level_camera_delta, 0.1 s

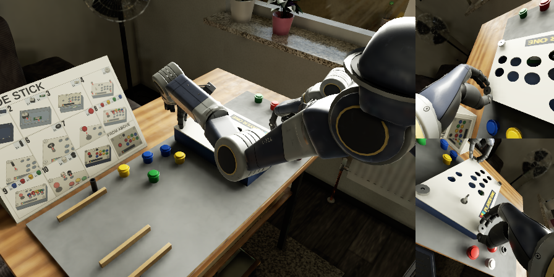R 236 633 824, 1 100 0, -75 1 66, 24, tips 16 27 124, 24 65 125, 6 66 126, -9 41 57, -22 41 51. L -71 633 886, 0 100 0, -2 0 -100, 23, tips 17 -27 124, 24 -64 125, 6 -66 125, -10 -42 56, -22 -42 51. Base. Camera 715, 1 62 78, 100 -2 0

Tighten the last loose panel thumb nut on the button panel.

R500500500500454501508t499497500i500506500m500505500r499500504l501497503 L501500499500454500509t499504500i500494500m500496500r500503503l501503503 B500500500
